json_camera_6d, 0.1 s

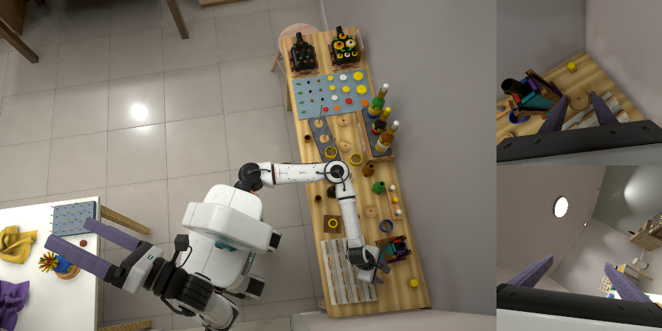R -333 129 706, -89 -45 0, 4 -8 100, 128. L 533 430 1471, 57 44 69, -35 89 -28, 55. Base. Camera 1694, -10 -33 -94
{"right": {"position": [-0.333, 0.129, 0.706], "rotation": [0.445, -0.891, -0.087, 0.037, -0.079, 0.996], "gripper": 0.128}, "left": {"position": [0.533, 0.430, 1.471], "rotation": [0.743, 0.077, -0.665, -0.347, 0.894, -0.284], "gripper": 0.055}, "base": [0.000, 0.000, 0.000]}

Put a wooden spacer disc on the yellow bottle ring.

{"right": {"position": [-0.333, 0.130, 0.706], "rotation": [0.445, -0.891, -0.087, 0.037, -0.079, 0.996], "gripper": 0.128}, "left": {"position": [0.518, 0.379, 1.466], "rotation": [0.771, 0.011, -0.636, -0.255, 0.921, -0.294], "gripper": 0.046}, "base": [0.000, 0.000, 0.000]}
